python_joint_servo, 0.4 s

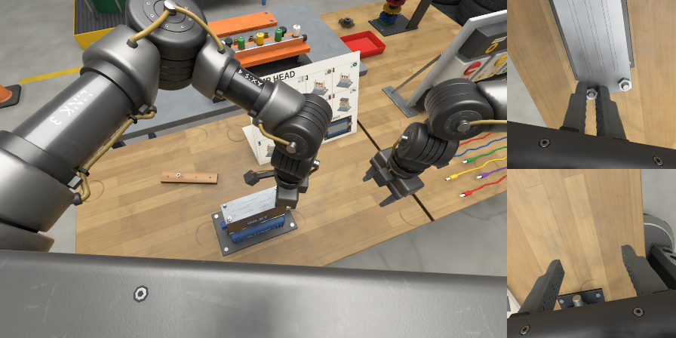R joints 93 47 -119 125 -66 -13 51, 398 -311 184, 0 1 -100, -92 -39 -1, 68. L joints 91 -14 -114 100 -66 -4 109, 364 -63 178, 0 0 -100, 100 -8 0, 12. Torso joints 882. Base. Head 3 60. Camera 117 2 760, 50 3 -87, 5 -100 0
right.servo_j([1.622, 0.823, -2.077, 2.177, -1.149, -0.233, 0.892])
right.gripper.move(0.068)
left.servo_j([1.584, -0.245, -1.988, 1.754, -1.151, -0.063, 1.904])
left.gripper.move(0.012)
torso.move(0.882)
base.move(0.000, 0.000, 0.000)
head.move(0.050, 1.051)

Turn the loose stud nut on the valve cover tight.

right.servo_j([1.613, 0.821, -2.079, 2.173, -1.144, -0.242, 0.889])
left.servo_j([1.622, -0.268, -2.052, 1.765, -1.074, -0.048, 0.926])
left.gripper.move(0.000)
torso.move(0.886)
